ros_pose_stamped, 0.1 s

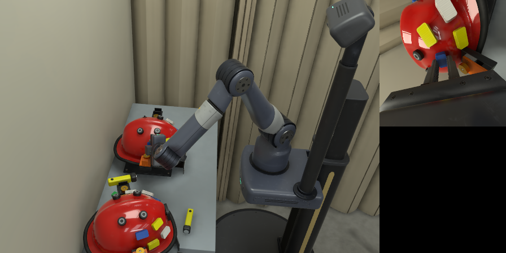R 535 70 171, 35 -79 -50, -6 51 -86, 21. Base. Camera 360 1167 1125, 2 -79 -61, -100 -7 5
pose: {position: {x: 0.5354, y: 0.0696, z: 0.1715}, orientation: {x: -0.116, y: 0.858, z: -0.481, w: 0.139}}
gripper: {position: 0.0211}
base: {forward: 0.0000, left: 0.0000, turn_left: 0.000}

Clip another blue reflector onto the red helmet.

pose: {position: {x: 0.5353, y: 0.0701, z: 0.1727}, orientation: {x: -0.116, y: 0.858, z: -0.482, w: 0.139}}
gripper: {position: 0.0311}
base: {forward: -0.0001, left: 0.0001, turn_left: 0.001}
